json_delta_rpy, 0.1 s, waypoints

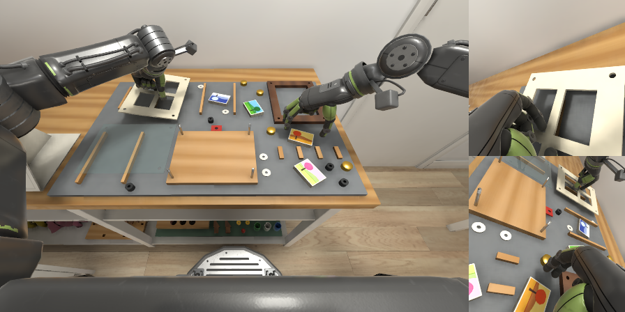R 439 -192 61, -1 0 -100, 37 93 -1, 78, tips 15 0 125, 24 93 126, 6 93 125, -10 40 66, -22 39 60. L 617 255 40, 0 14 -99, -76 -64 -9, 13, tips 17 -26 107, 17 -65 108, 6 -43 68, -10 -40 61, -21 -40 55. Base. Head 0 54. Camera 96 -1 407, 59 0 -81, 0 -100 0

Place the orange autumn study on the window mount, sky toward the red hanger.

{"right": {"position": {"x": -0.2, "y": 0.4, "z": 1.1}, "rotation": {"roll": 0.0, "pitch": 0.0, "yaw": -0.1}, "grip": 0.82, "thumb": {"thumb_x": 0.2, "thumb_y": -0.7, "thumb_z": -0.1}, "index": {"index_x": 0.0, "index_y": 0.1, "index_z": 0.0}, "middle": {"middle_x": 0.0, "middle_y": 0.2, "middle_z": 0.0}, "ring": {"ring_x": 0.0, "ring_y": 0.1, "ring_z": 0.7}, "little": {"little_x": 0.5, "little_y": 0.5, "little_z": -1.5}}, "left": {"position": {"x": -7.6, "y": -7.2, "z": 11.0}, "rotation": {"roll": 0.0, "pitch": 0.6, "yaw": -4.2}, "grip": 0.00, "thumb": {"thumb_x": -0.4, "thumb_y": -5.1, "thumb_z": -2.5}, "index": {"index_x": 0.9, "index_y": 6.5, "index_z": -2.7}, "middle": {"middle_x": 0.0, "middle_y": 0.0, "middle_z": -2.2}, "ring": {"ring_x": 0.0, "ring_y": -0.1, "ring_z": -1.6}, "little": {"little_x": 0.1, "little_y": -0.9, "little_z": -1.4}}, "base": {"forward": -0.4, "left": -0.3, "turn_left": 0.0}, "head": {"pan": 0.1, "tilt": 0.0}}
